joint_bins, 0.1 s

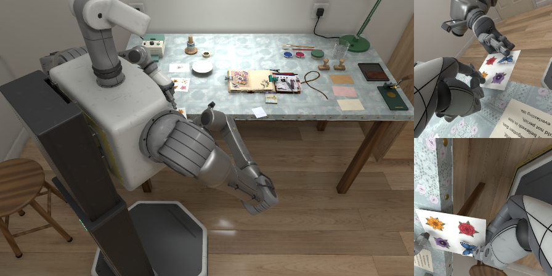R joints 28 22 -56 103 -110 64 -50, 328 161 750, -34 94 -9, 3 -9 -100, 0, tips 17 42 134, 18 54 135, 7 48 69, -11 46 61. L joints -4 63 -11 133 90 -62 -44, 396 285 763, 3 -14 -99, -18 97 -14, 0, tips 27 -85 101, 29 -111 133, 6 -44 70, -10 -41 64. Torso joints 646. Camera -190 -584 1666, 46 48 -75, 71 -70 0

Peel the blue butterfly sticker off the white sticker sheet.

128 127 128 127 126 127 130 0 128 129 128 128 128 128 128 128 129 128 128 128 128 128 128 128 128 128 128 0 128 128 128 128 128 128 128 128 128 128 128 128 128
